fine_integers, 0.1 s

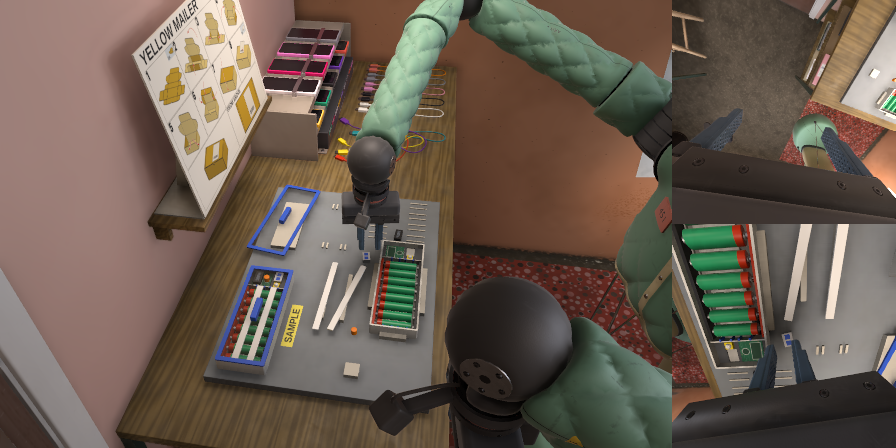R 718 -46 67, -1 0 -100, 100 4 -1, 22. L 632 536 324, 0 0 -100, 0 -100 0, 110. Camera 741 786 865, 4 -74 -67, -100 -4 -2
71772,-4556,6691,-21728,-22629,117,2200,63187,53618,32449,31405,7,-46,11000

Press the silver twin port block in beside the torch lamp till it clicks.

72289,-4562,6223,-21608,-22785,-55,2200,63042,53599,32508,31393,7,-27,11000
